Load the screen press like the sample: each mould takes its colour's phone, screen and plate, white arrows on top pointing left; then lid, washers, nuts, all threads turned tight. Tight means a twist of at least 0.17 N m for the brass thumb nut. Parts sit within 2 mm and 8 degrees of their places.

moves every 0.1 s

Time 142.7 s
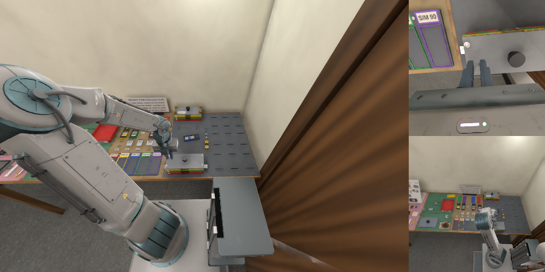C548 R456652348500600500600500504011e431531293 E409547

R486506479e496497484
R491506487e497499493
R496503494e499500498
Re499500500
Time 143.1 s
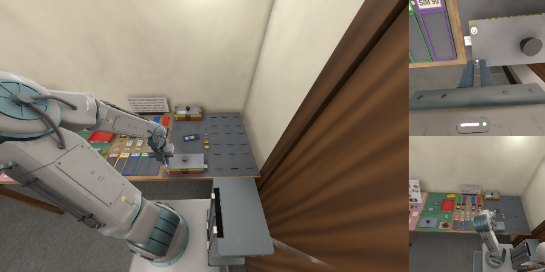C548 R453654343500600500600500504011e430530288 E409547

R500500500
hold
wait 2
R500501500
R500503499
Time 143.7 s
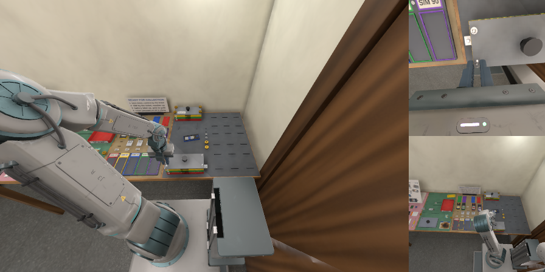C548 R453654343500600500600500504011e430530289 E409547

R500505497
R499505497
R500505498
R500505499500501499500
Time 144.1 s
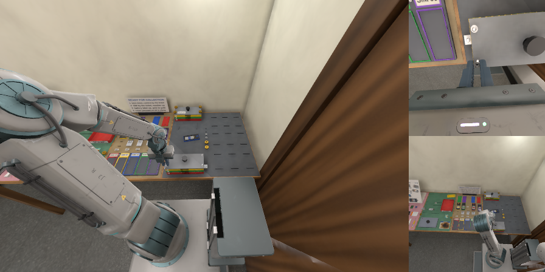C548 R453656342500600500600500504011e430531290 E409547

R500506500
R499506500500500500500
R500505500
R500505500
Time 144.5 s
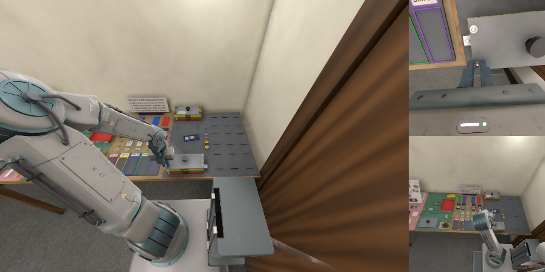C548 R452659342500600500600500503011e428532292 E409547

R500504500
hold
hold
R500501500500500500509
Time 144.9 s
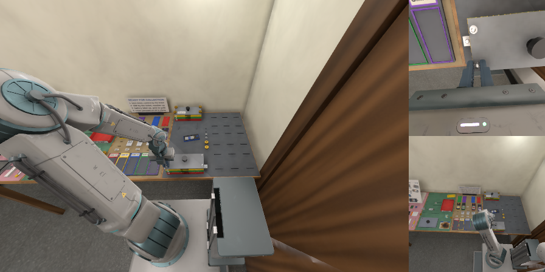C548 R453660342500600500600500503011e428532293 E409547

hold
hold
hold
R500499500
R501489500
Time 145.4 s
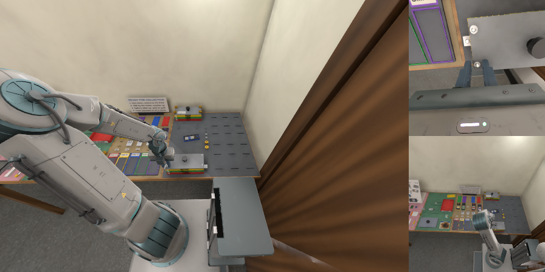C548 R453659342501600500600499503020e428532292 E409547

R503478504
R513472517
R524473532
R532481544
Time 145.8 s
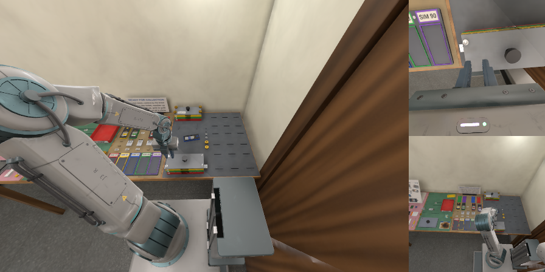C548 R459648352500600500600500503020e432530291 E409547

R536489548
R537495550
R537497550
R537499550e509524547
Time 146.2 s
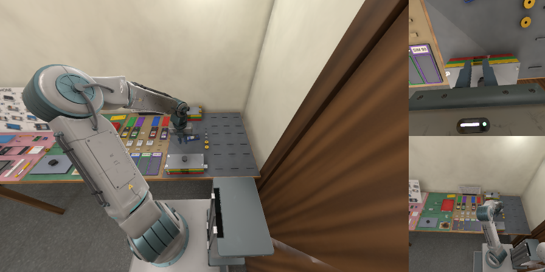C548 R473646370500600499600500503020e434537310 E409547

R537500550e512526547
R537501550e517527545
R537503550e521528543
R536508549501500501500e524532542
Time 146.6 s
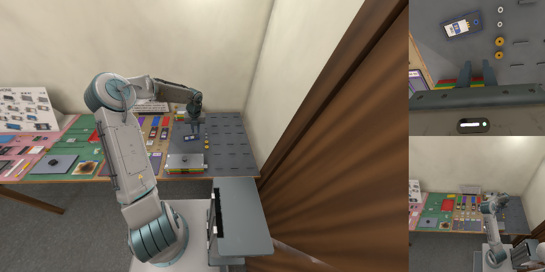C548 R491646395500600499600500503020e441549330 E409547

R535514547
R531524542501500500500
R526532536
R517536525
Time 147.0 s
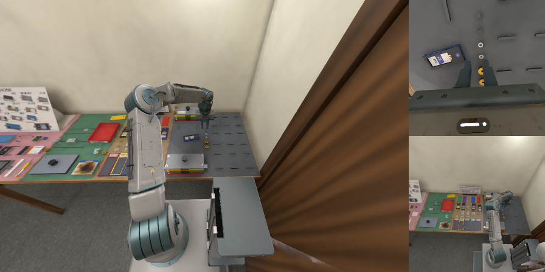C548 R503655410500600499600500503020e452565346 E409547

R509534514
R503525505
R501516502
R500508500
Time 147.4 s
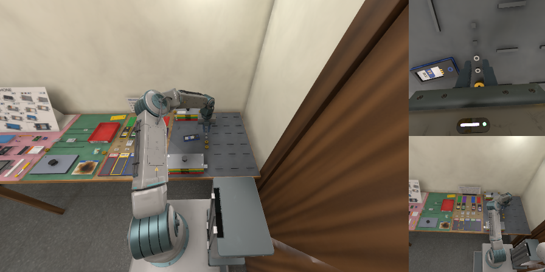C548 R505667414500600500600500503020e456572351 E409547

hold
R499500500
hold
R500500500
hold
R500500499
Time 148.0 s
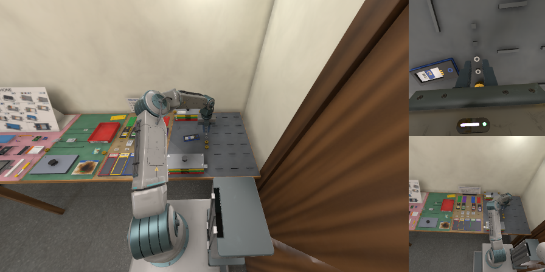C548 R505668414500600500600500503020e456573351 E409547

R500505500
R500510500
R500512500
R500511499
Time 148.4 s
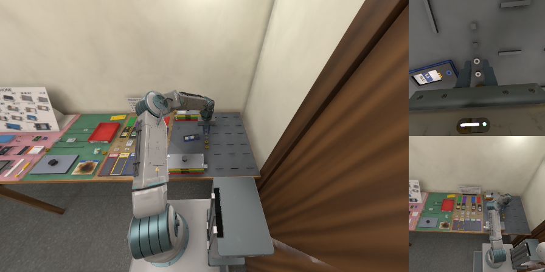C548 R505671414500600500600500503020e456574352 E409547

R500510500
R500508500
R500505500
hold
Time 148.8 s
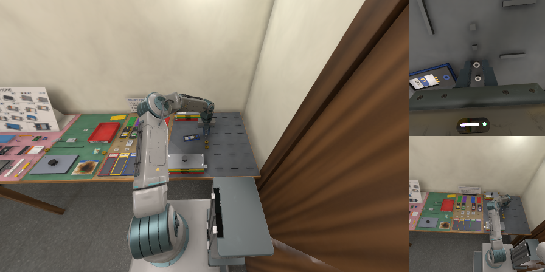C548 R505674414500600500600500503020e456576353 E409547

hold
hold
R499499500500500500489
hold
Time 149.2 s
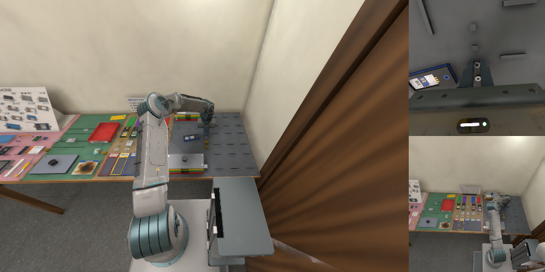C548 R505674414500600500600500503011e456576353 E409547

R500500500
hold
R500500500500500500497
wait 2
R500488499e496496498
R500475497
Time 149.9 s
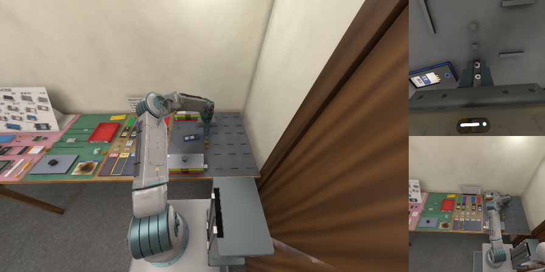C548 R505671414500600500600500503011e455575352 E409547

R498461488
R498454477
R496458462
R494470450e484459467
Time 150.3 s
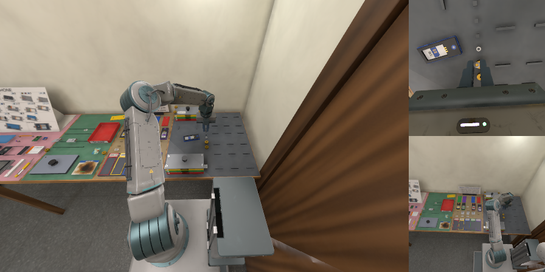C548 R504654402500600500600500503011e452561343 E409547

R493483442e484462465
R493493439e488466465
R493499439e492469466
R493502443e495473468
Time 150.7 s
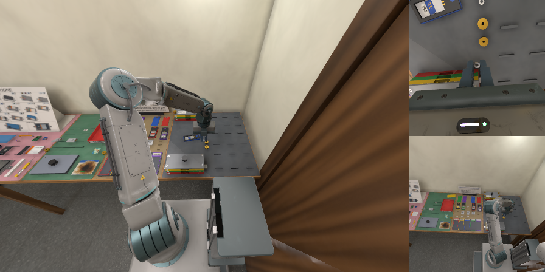C548 R501651379500600501600500503011e447545328 E409547

R494503451e497479473
R495505461
R497506474
R499506484
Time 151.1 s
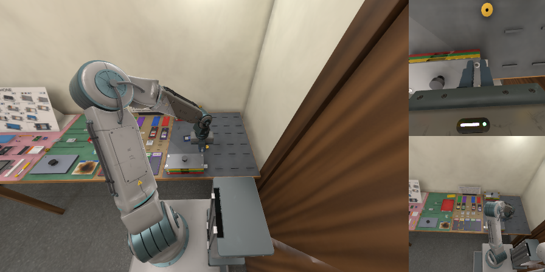C548 R499653362500600500600500503011e447538319 E409547

R499504493
hold
hold
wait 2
R500501499
